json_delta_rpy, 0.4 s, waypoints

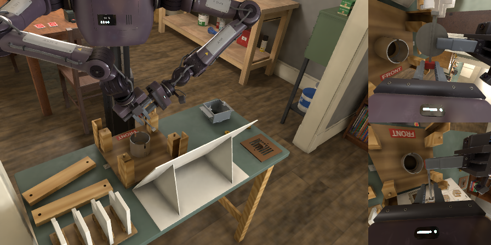R 406 53 217, -18 46 -87, -30 82 49, 20. L 345 49 204, 30 -81 -49, 17 -47 87, 25. Base. Camera 1190 -80 846, -73 27 -62, 28 96 8

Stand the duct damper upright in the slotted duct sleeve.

{"right": {"position": {"x": -0.3, "y": -0.2, "z": -0.1}, "rotation": {"roll": 0.1, "pitch": -0.1, "yaw": 0.0}, "grip": 0.00}, "left": {"position": {"x": -0.6, "y": -0.6, "z": 0.4}, "grip": 0.54}, "base": {"forward": 0.0, "left": -0.1, "turn_left": 0.0}}
